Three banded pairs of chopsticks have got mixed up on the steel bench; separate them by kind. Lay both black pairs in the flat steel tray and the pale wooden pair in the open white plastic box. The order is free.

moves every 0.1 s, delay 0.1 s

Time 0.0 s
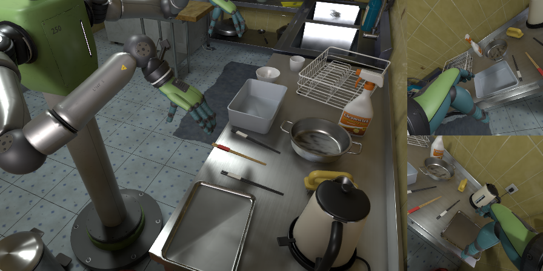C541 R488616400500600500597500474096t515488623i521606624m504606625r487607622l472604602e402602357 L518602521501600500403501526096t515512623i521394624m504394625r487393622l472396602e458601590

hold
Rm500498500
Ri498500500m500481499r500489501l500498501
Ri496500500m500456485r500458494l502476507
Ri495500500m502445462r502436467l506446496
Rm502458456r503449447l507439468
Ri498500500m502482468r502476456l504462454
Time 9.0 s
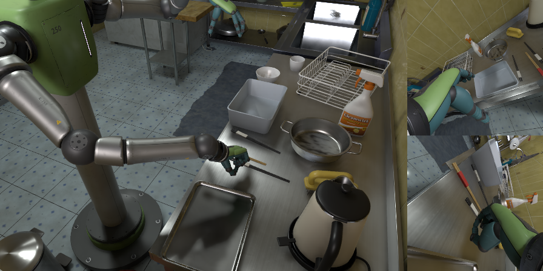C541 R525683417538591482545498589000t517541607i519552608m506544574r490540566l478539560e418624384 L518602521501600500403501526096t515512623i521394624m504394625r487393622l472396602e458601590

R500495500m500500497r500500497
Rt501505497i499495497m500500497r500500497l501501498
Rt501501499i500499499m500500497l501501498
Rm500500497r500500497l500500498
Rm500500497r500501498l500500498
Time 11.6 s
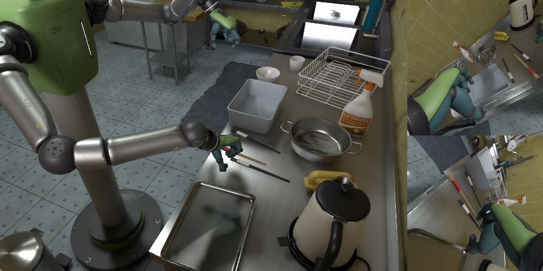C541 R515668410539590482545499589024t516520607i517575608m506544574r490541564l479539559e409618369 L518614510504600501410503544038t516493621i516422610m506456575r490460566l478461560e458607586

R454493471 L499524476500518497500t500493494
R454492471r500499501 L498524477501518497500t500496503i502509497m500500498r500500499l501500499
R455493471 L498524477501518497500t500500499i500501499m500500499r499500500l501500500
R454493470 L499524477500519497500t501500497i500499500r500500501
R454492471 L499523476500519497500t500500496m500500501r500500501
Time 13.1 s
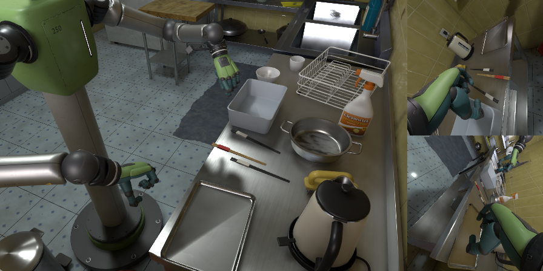C541 R458657372538591482545498589025t517519607i516574608m506544574r490540566l479539560e350599343 L518645479517599497473508596024t516480606i517426607m506456574r490460566l479461560e460621572

L500500499
hold
R505501503 L499503496
R511502507 L499508492500502500500
R519503512 L500514486500507499500
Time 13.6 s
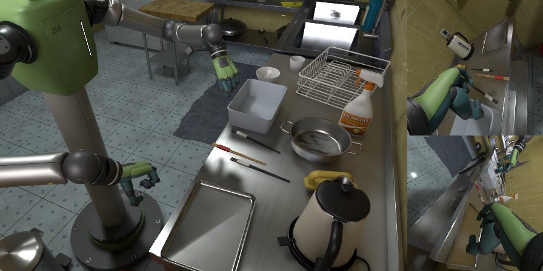C541 R459657372538591482545498589025t517519607i516574608m506544574r490540566l479539560e351599343 L518645479516599497472508596024t516480606i517426607m506456574r490460566l479461560e460621572

R527504518 L500519481500512498500
R531505520 L499522478501515498500
R531504520 L499523478501516497500
R530504519 L499521479501516497500
R532504520 L498522479501517497500
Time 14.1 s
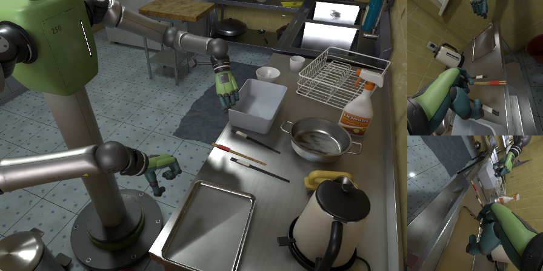C541 R472659382538591483545498589025t517519607i516574608m506544574r490540566l479539560e365608346 L518655469519598494494507600024t516480606i517426607m506456574r490460566l479461560e462625563

R531505520 L499522479500517497500
R530504520 L499523479500517498500
R529503519 L499524479501517498500
R526503516 L499523481501516497500
R519503513 L499525483501517497500
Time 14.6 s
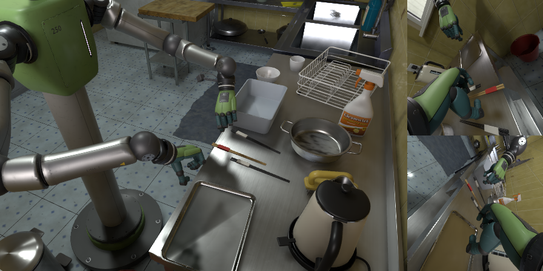C541 R490661394538591483545498589025t517519607i516574608m506544574r490540566l479539560e382615352 L517669456520597489529504596024t516480606i517426607m506456574r490460566l479461560e464628549

R512502508e512500505 L499527486501517497500
R505501503 L499527490500512498500
L500526493500507499500
L500520497500503499500
R500500500 L500513499
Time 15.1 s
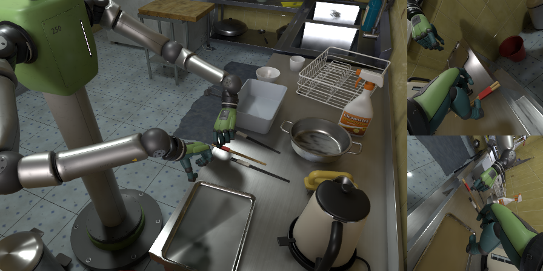C541 R495662397538591482545498589025t517519607i516574608m506544574r490540566l479539560e389616355 L517682450521597486549502587024t516480606i517426607m506456574r490460566l479461560e464630536

L500506501
hold
hold
L501501500
L502503501500501500500
L502504501
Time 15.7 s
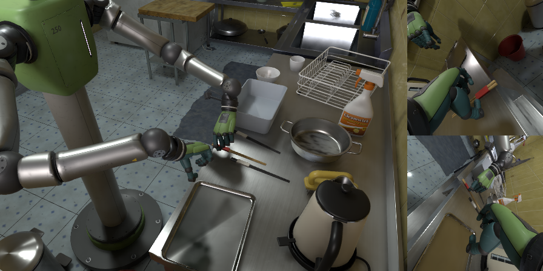C541 R495662397538591483545498589025t517519607i516574608m506544574r490540566l479539560e389616355 L517686450521597486550502587024t516480606i517426607m506456574r490460566l479461560e464631535

L501505501
L500506500
L500506500
L500505500
L500505500
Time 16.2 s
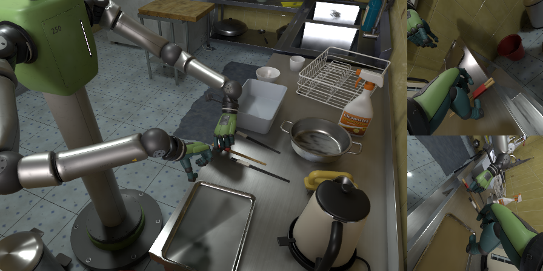C541 R495662397538591483545498589025t517519607i516574608m506544574r490540566l479539560e389616355 L518688450521597485550502586024t516480606i517426607m506456574r490460566l479461560e463631534

L500506499
L500506499
L500506500
L500506501
L500500500
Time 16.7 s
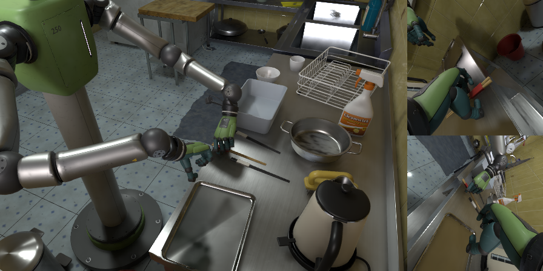C541 R495662397538591483545498589025t517519607i516574608m506544574r490540566l479539560e389616355 L518691450521597485550502586024t516480606i517426607m506456574r490460566l479461560e463632532

Lt501500501i500500501
Lt500500501
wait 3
L500501501t500499500i500502500
L500502501t501496500i501505500
hold
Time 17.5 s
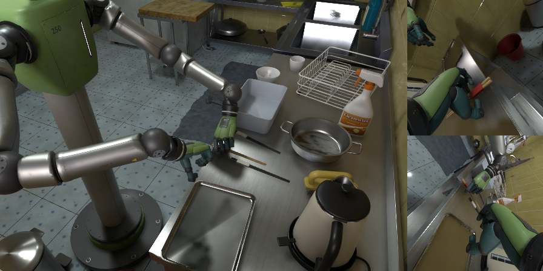C541 R495662397538591483545498589025t517519607i516574608m506544574r490540566l479539560e389616355 L518691450521597485550502586024t516480607i516426608m506456574r490460566l479461560e463632532

Li501505500
Lt500497500i500505500
Li500505500
Lt500497500i500505500
Lt501497500i501505500
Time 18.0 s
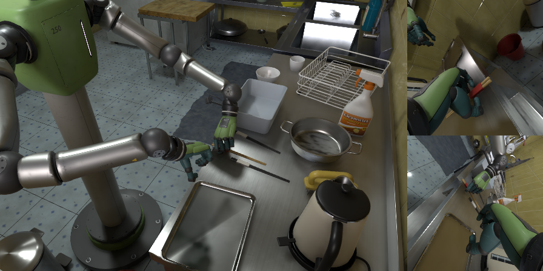C541 R495662397538591483545498589025t517519607i516574608m506544574r490540566l479539560e389616355 L518691450521597485550502586015t516475606i517434607m506456574r490460566l479461560e463632533

Lt501497500
Lt501497500i500504501
Lt501496500i500504501
Li500504501
Lt500496500i500505500
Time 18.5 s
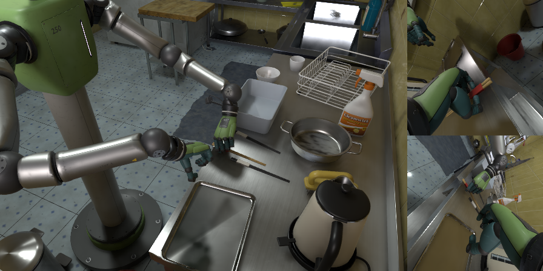C541 R495662397538591483545498589025t517519607i516574608m506544574r490540566l479539560e389616355 L518691450521597485550502586009t517471606i518439607m506456574r490460566l479461560e463632533

Lt500500499i500501499
Lt500496498i501504498m500500498r500500498l500499498
Lt501493496i502507496m500500497r500500497l500500497
Lt501492496i502508496m500500497
L500501500t500491496i501510496m500500497r500500497l501500497
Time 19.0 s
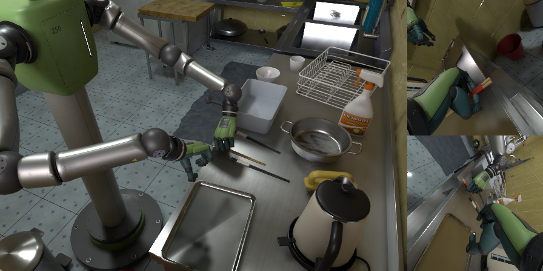C541 R495662397538591483545498589025t517519607i516574608m506544574r490540566l479539560e389616355 L518691450521597485550502586005t518468606i519441607m506456572r490460565l479461558e463632532

L500498500m500500497r500500497
L500493500t500492496m500500497l501499498
L500485500t501493496i502509495m500500497r500500497l500500498
L500477500t500497498i501506497m500500497l500500498
L500471500i501505497m500500497r500499497l500500498
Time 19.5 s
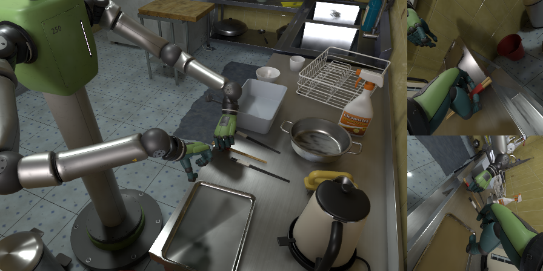C541 R495662397538591483545498589025t517519607i516574608m506544574r490540566l479539560e389616355 L518689450521597485550502586004t518468607i518441608m506456568r490460561l479460555e463631534

L500468500m500500497l500499498
L500475500m500499498
L500485499r500499499l500499499
L500493500
L500498500
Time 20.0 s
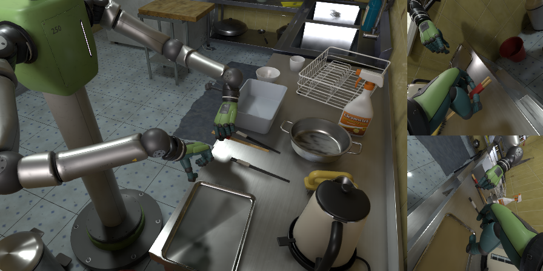C541 R495662397538591483545498589025t517519607i516574608m506544574r490540566l479539560e389616355 L518675450521597485550502586005t518468607i518440608m506456564r490459558l479459552e466628537

L500500500t499498498r499499499l500499500
hold
L500499500
L502495502500499500500
L504490505500497500500
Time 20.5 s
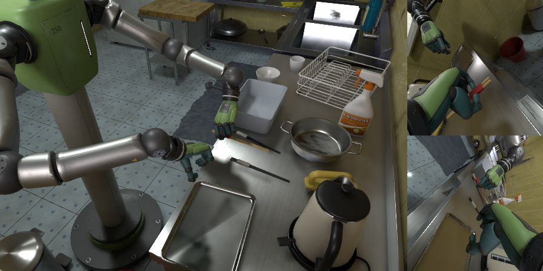C541 R495662397538591483545498589025t517519607i516574608m506544574r490540566l479539560e389616355 L518674450521597485550502586005t518468606i518440608m506455564r490458557l478458552e466628537

L506485509500492500500
L509482512500486500500
L510483513500483500500
L510485513500482500500
L511488514500481500500e500495519
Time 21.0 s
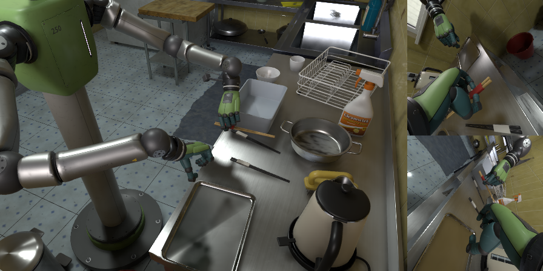C541 R495662397538591483545498589025t517519607i516574608m506544574r490540566l479539560e389616355 L522666455524597490533502594005t518468606i518440608m506455564r490458557l478458552e466626544

L512490515500481500500
L512493516500481500500
L513495516500481500500
L513497516501482500500
L514498517501481500500
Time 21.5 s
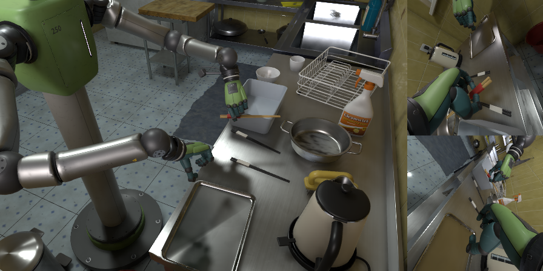C541 R495662397538591483545498589025t517519607i516574608m506544574r490540566l479539560e389616355 L528661464526597498498502600005t518468606i518440608m506455564r490458557l478458552e465625553

L514500517500481500500
L514500517500481499500
L513501517500481499500
L513500517500482500500
L514500517500482500500
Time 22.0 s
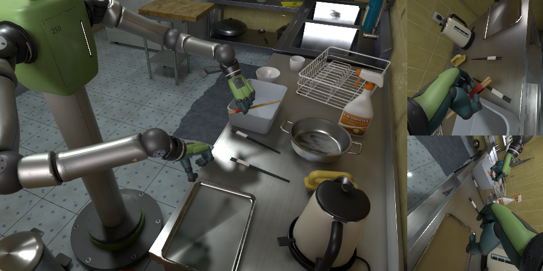C541 R495662397538591483545498589025t517519607i516574608m506544574r490540566l479539560e389616355 L535661474525597508463502593005t518468606i518440608m506455564r490458557l478458552e464625558

L514500517501481500500
L514500517501481500500
L514500517500481499500
L514501517500481500500
L514501517501482500500
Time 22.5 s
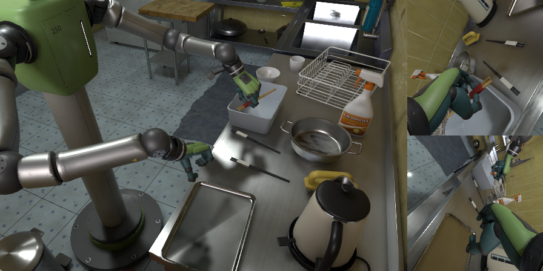C541 R495662397538591483545498589025t517519607i516574608m506544574r490540566l479539560e389616355 L542661484520597516433502574005t518468606i518440608m506455564r490458557l478458552e463626559

L514503517501482500500
L514508517500482499500
L513519516500485499500
L512531515501489500500
L507540510501495500500
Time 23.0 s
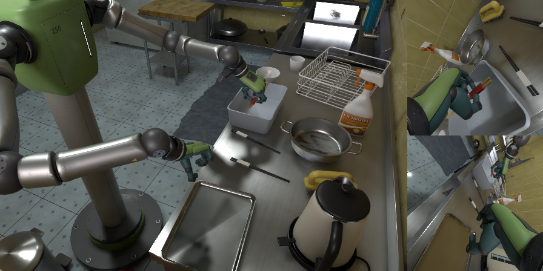C541 R495662397538591482545498589025t517519607i516574608m506544574r490540566l479539560e389616355 L550665494514597522412502548005t518468606i518440608m506455564r490458557l478458552e463628556

L503546504500498500500
L500540501t500497498i502507496m500500499
L500531500i501507497r500499499l500500499
L500521500t500498499i501506497e498503497
L500514500
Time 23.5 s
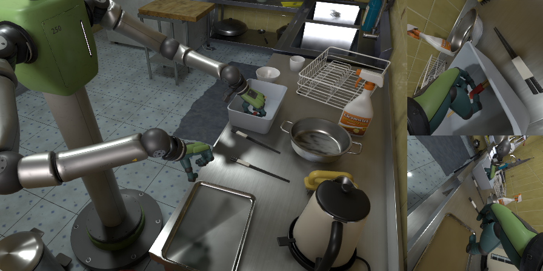C541 R495662397538591482545498589025t517519607i516574608m506544574r490540566l479539560e389616355 L551686496512597523410501544005t518468606i519440608m506455563r490458557l478458552e459634552

L500507500t499498499l501500500
L499505500
hold
hold
L500501500t500499499i501503498
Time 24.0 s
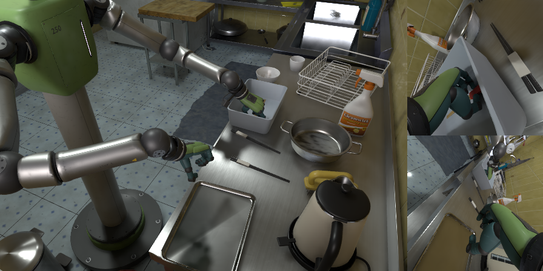C541 R495662397538591483545498589025t517519607i516574608m506544574r490540566l479539560e389616355 L552690497513597523410502544005t518468607i518440608m506455563r490457556l478458551e459634552

Lt501500500i500501500
L499500500t500501500i500499500
L499498500t500502500i500498500
L500494500t500503501i500497500
L501487500t500504501i500497500
L500475500t499508500i499491500m500501504r500502503l500502502
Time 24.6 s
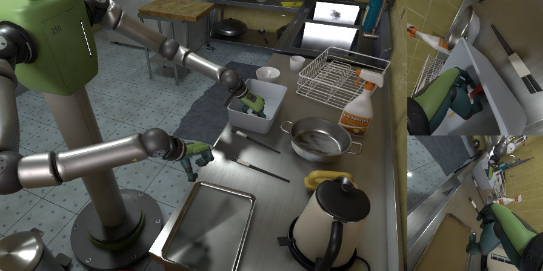C541 R495662397538591483545498589025t517519607i516574608m506544574r490540566l479539560e389616355 L551688496513597523410502544009t518471607i518438608m506455563r490457556l478458551e459634552

L500464499t498511500i498487499m500501507r500503504l501503503
L500455497501501499500t497514504i497484504m500502507r500502506l500501504
L499453492502501499500t497515512i498483513m500500506l500501503
L497459479506503497500t499515515i499485517m500500505l500500502
L494469465509506494500t501509512r500500502l501500502
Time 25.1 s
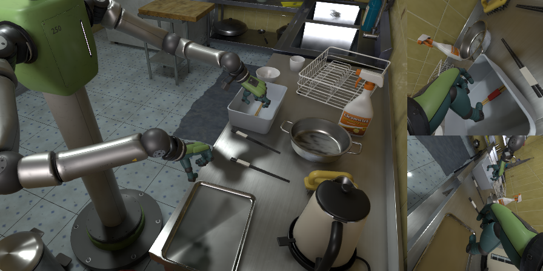C541 R495662397538591483545498589025t517519607i516574608m506544574r490540566l479539560e389616355 L551669495514596524410502544033t515487612i515419614m506457571r490460562l478460555e462629555

L492483454511507493500t502505506i500497505r500500502l501500502e510492468
L492496451512506493500i500500501r500500502e508494462
L492507451511506492500t500501500r500500502l500500502
L493516455511506492500t500501500r500500502
L496529469511506493500t499501500l500500502
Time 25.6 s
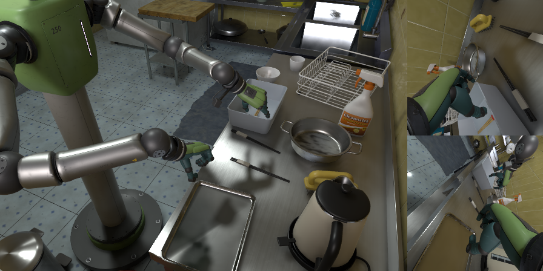C541 R495662397538591482545498589025t517519607i516574608m506544574r490540566l479539560e389616355 L548662470531586541417503556048t516497624i515410626m506457574r490460565l478461558e467626537

L499539484510506494500
L501538500506505495500
L502531506503503497500
L502519506
L501512504
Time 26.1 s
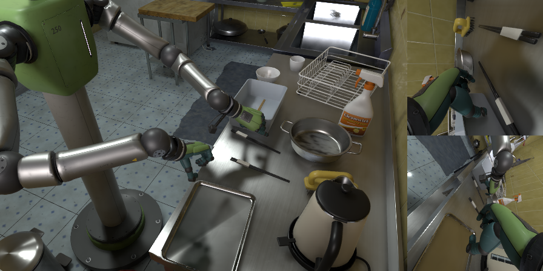C541 R495662397538591482545498589025t517519607i516574608m506544574r490540566l479539560e389616355 L549680465541577550422501562049t515498625i515410626m506457574r490460566l478461560e464630527

L501505502500500500500
hold
hold
hold
L500504499
L500509498
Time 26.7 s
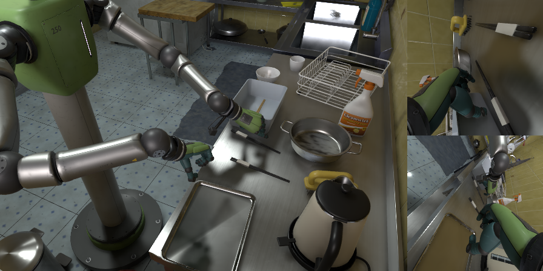C541 R495662397538591483545498589025t517519607i516574608m506544574r490540566l479539560e389616355 L549682466541577549422502562049t515498625i515410626m506457574r490460566l478461560e463631527

L497512494499500501500
L494513491498500502500
L489508485495500504500
L485502481493499505500e498501495
L484501481493499506500e499500495
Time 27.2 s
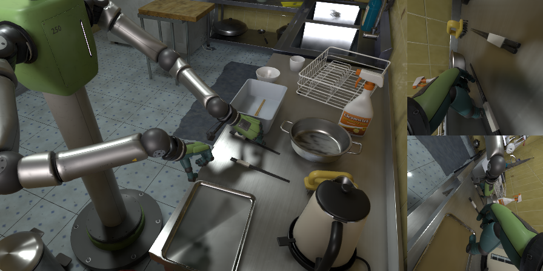C541 R495662397538591482545498589025t517519607i516574608m506544574r490540566l479539560e389616355 L547687462539580547422501562049t512498624i515410626m506457574r490460566l478461560e461633524

L486501482493499505500i500501500
L489501487495499503500t503493500i500507500m500500499r500500499l501500499
L493501492t503487500i500513500m500500497r500500497l501500497
L497501496499500501500t504486500i501513500
Lt504505500i500493500m500500501r500500501l500500501
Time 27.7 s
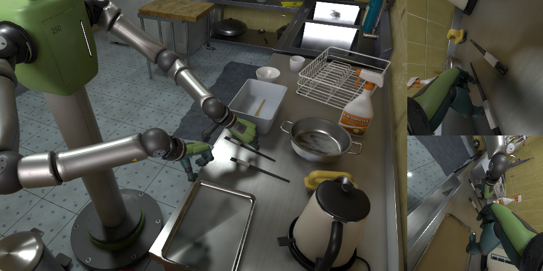C541 R495662397538591483545498589025t517519607i516574608m506544574r490540566l479539560e389616355 L540687453532586539421502561038t512491624i515419626m506457572r490460564l479461558e461633521

Lt503510500i500487500l500500502
Lt503513500i500485499
L500501501t503509499i500495499
Li500501500
hold
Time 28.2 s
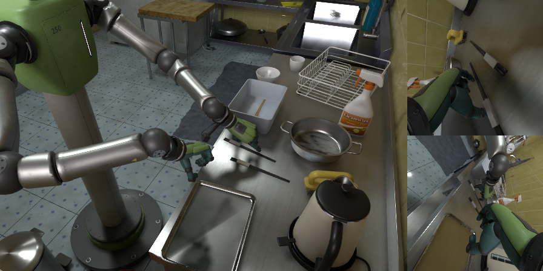C541 R495662397538591483545498589025t517519607i516574608m506544574r490540566l479539560e389616355 L540687453532586539421501561052t514499624i515407625m506457574r490460566l479461559e461633521

hold
R504501503t500503500i500497500 L500494500t502500501
R510503508t500502499i501497499m500500499 L500486501
R518505515499501499500t500501500i500498500m500499500 L500473504t500497501
R526507520498501497500t500500499i500498499 L499463510t498496500
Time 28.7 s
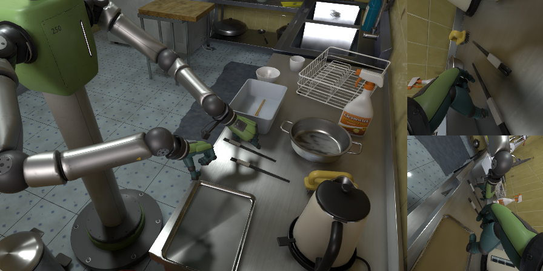C541 R497663398538591483545498589022t517521607i517572608m506544574r490540566l479539560e391616356 L540684453532586539421502561053t517501624i515409626m506457574r490460566l479461559e461633522

R532509526498501496500t500504499i501494499m500500498r500500498l500500498 L498463524
R536511529498502496500t500501500i500499500m500501500r499500500l501500500 L498470538
R537511531497502496500i500501501r500500501l500500501 L497477547e504496548
R538511531497502495500t500499501l500500501 L496480551e501495551
R538511531497502495500m500500501 L495482552e497494550
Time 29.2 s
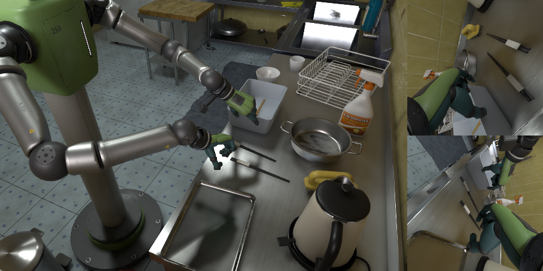C541 R516668414544587478548499588019t517523606i517570608m506544574r490540566l479539560e406621369 L538666471532586539421502561049t515497624i515409626m506457574r490460566l479461559e464630540

R536513529497502495500 L496483550e495493547
R534518527498501495500 L496482551e493491547
R529522523498501496500 L496484548e492489543
R519524514498501497500 L497486540
R510525508 L498489533
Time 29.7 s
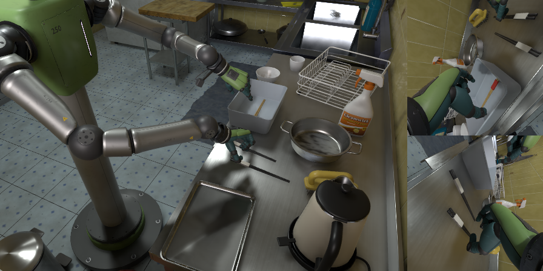C541 R534678429549583473550498587020t516522607i517571608m506544575r490540566l479539560e421624389 L535656498532586539421502561049t515497624i515409626m506457574r490460566l479461559e460626566

R503519502 L498492521
R501512501 L499495513
R500505500 L500498506
R500502499 L500500502
hold
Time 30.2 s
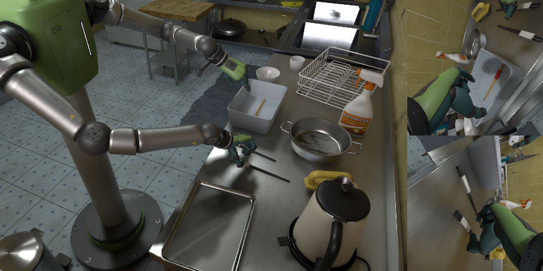C541 R535685430550582473550498586020t516522607i517571608m506544575r490540566l479539560e423627395 L534653507532586539421502561049t515497624i515409626m506457574r490460566l479461559e457623576

hold
R500507500t500503500i500497500
R499513500t501505500i501495500
R499514500i501495500
R499511500t501503500i501495500
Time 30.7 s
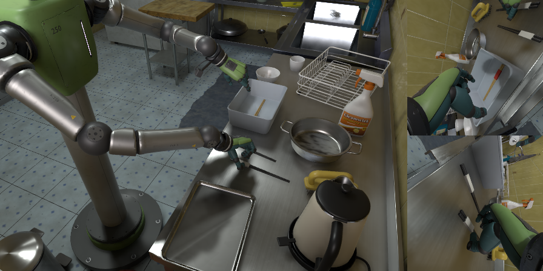C541 R535689430550582473550498586015t517526607i518567608m506544575r490540566l479539560e423628396 L534653507532586539421502561049t515497624i515409626m506457574r490460566l479461559e457623576

R500507500t500502500i500495500
R500504500t500502500i500495500
Rt500503500i500495500
Rt500503500i500495500
Rt501504500i501495500
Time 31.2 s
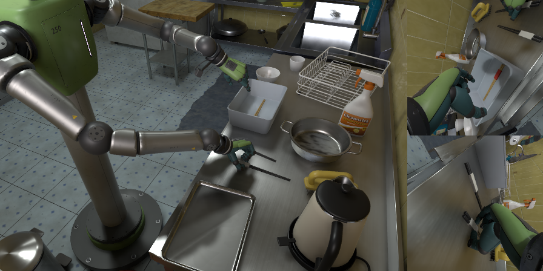C541 R535691430550582473550498586007t517530607i518561608m506544574r490540566l479539560e423629398 L534653507532586539421502561049t515497624i515409626m506457574r490460566l479461559e457623576

Rt500499499i500499499
Rt501503498i501496498m500500499r500500499l500500499
Rt501506497i501493496m500500497r500500497l501500497
Rt501508497
Ri501492496m500500497r500500497
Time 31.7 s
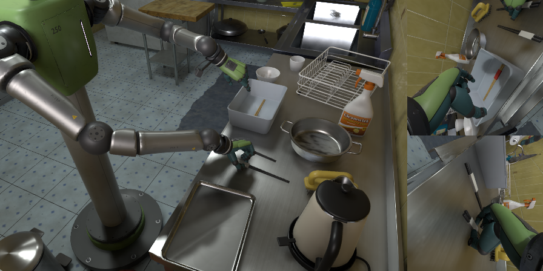C541 R535691430550582473550498586005t518532606i518559608m506544573r490540564l479539558e423629398 L534653507532586539421502561049t515497624i515409626m506457574r490460566l479461559e457623576

R500499500t500507496i502491495m500500497r500500497l501500497
R500496500m500500497
R500490500t500505497i502492496m500500497r500500497
R500485500t500502498i501495497m500500497r500500497l500500498
R501481500t499501499m500500497l500500498
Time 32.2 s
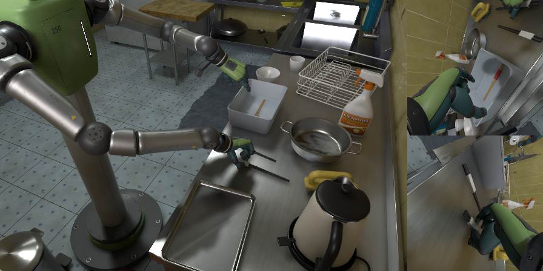C541 R535689430550582473550498586005t518532606i519560608m506544569r491540561l480539555e423628397 L534653507532586539421502561049t515497624i515409626m506457574r490460566l479461559e457623576

R500480500m500500497r499501498l500501498
R500483500m500500497
R500489500m500501498l500501499
hold
Rt500501499r500501499l500501499
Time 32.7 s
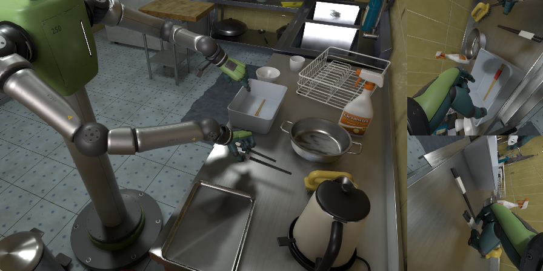C541 R535680430550582473550498586005t518532606i519560608m506545564r490540558l479540552e422626393 L534653507532586539421502561049t515497624i515409626m506457574r490460566l479461559e457623576

hold
R500500500
Rr500502499
R498500495500501499500
R495500490500503499500e495499490
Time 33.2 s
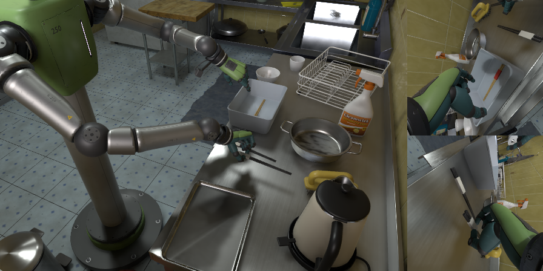C541 R535680430550582473550498586005t518532606i519560608m506545564r490542557l478541551e422626393 L534653507532586539421502561049t515497624i515409626m506457574r490460566l479461559e457623576

R492500484500508500500
R492499481500513500500
R491500479500517500500
R491499480500518500500
R491499481500518500500
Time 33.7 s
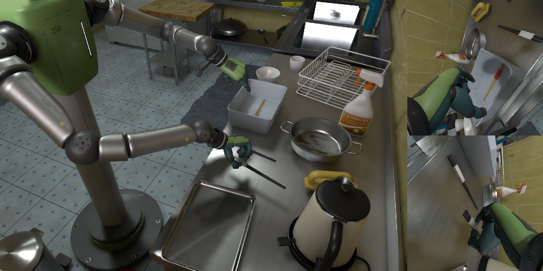C541 R531680420545582464565498576005t518532606i519560608m506545564r490543556l478541551e418628388 L534653507532586539421502561049t515497624i515409626m506457574r490460566l479461559e457623576

R492499481500518500500
R492499480500518500500
R492499479500519500500
R492499480500519500500
R492500481499518500500t499502498
